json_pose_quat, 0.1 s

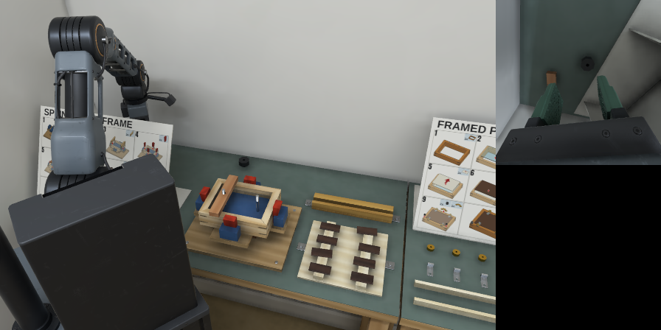R 451 -253 151, 0 0 -100, -95 32 0, 52. Base. Camera -705 49 882, 68 -40 -61, -53 -85 -4
{"arm": {"position": [0.451, -0.253, 0.151], "rotation": [0.000, 0.585, -0.811, 0.000], "gripper": 0.052}, "base": [0.000, 0.000, 0.000]}

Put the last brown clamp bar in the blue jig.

{"arm": {"position": [0.500, -0.229, 0.123], "rotation": [-0.004, 0.541, -0.841, 0.001]}}
